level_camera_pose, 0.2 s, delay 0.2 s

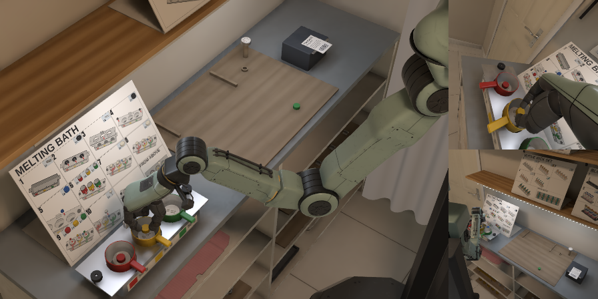R -198 1329 1001, 0 100 0, -100 0 -5, 5, tips 20 40 148, 21 74 149, 8 54 76, -13 52 68. Base. Camera 1422, 0 72 69, 100 0 0
R451832500500600500400500495005t500500500i500500500m500500500r500500500 B500500500

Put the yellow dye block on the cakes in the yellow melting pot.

R450834500500600500400500495000t501506499i501493498r500499500
